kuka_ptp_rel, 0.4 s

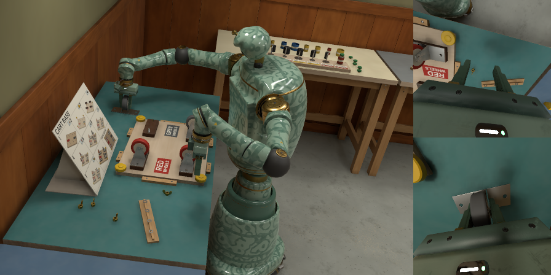R joints 92 48 -92 64 -120 96 -83, 590 -403 34, 0 0 -100, 94 -34 0, 32. L joints 82 74 -62 126 139 -128 80, 390 335 159, 0 0 -100, 29 96 0, 52. Torso joints 285. Base. Camera 773 1622 1073, -26 -82 -50, -97 23 12

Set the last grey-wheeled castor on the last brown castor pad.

R: PTP_REL {A1 4.82, A2 2.28, A3 0.91, A4 11.15, A5 -3.12, A6 7.23, A7 19.40}
R: GRIP(0.0)
